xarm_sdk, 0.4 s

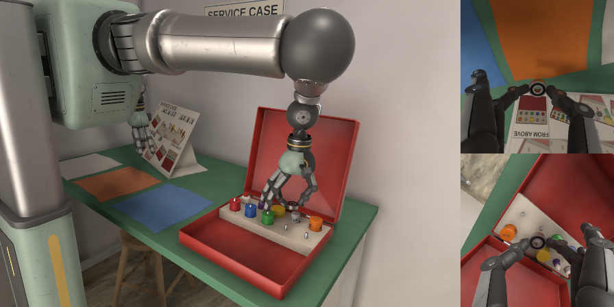R 343 -466 126, 0 0 -100, -70 72 0, 26, tips 0 -22 145, 23 77 145, 0 21 146, -23 78 145. L 339 209 141, 0 0 -100, 30 95 0, 26, tips 0 24 145, 23 -87 141, 0 -20 146, -23 -87 141. Base. Camera -305 -751 481, 75 58 -31, 62 -79 2
right.set_servo_cartesian([342.6, -465.7, 125.8, 179.9, 0.0, -136.0])
right.set_gripper_position(176)
right.move_thumb(0.0, -22.4, 144.5)
right.move_index(23.0, 77.2, 145.5)
right.move_middle(0.0, 21.4, 146.1)
right.move_ring(-23.0, 78.0, 145.2)
left.set_servo_cartesian([338.8, 208.9, 140.6, 179.8, 0.1, 162.4])
left.set_gripper_position(176)
left.move_thumb(0.0, 23.6, 145.0)
left.move_index(23.0, -87.1, 141.3)
left.move_middle(0.0, -20.2, 146.2)
left.move_ring(-23.0, -87.1, 141.3)
base.move(0.0, 0.0, 0.0)

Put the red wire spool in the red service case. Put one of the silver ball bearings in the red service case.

right.set_servo_cartesian([335.2, -511.1, 103.6, 180.1, -0.2, -136.0])
right.set_gripper_position(78)
right.move_thumb(0.0, -15.7, 142.1)
right.move_index(23.0, 77.1, 145.6)
right.move_middle(0.0, 9.7, 142.7)
right.move_ring(-23.0, 77.8, 145.3)
left.set_servo_cartesian([338.3, 152.2, 142.5, 180.2, 0.0, 168.0])
left.set_gripper_position(75)
left.move_thumb(0.0, 13.7, 142.0)
left.move_index(23.0, -88.2, 140.9)
left.move_middle(0.0, -9.0, 142.6)
left.move_ring(-23.0, -88.2, 140.9)
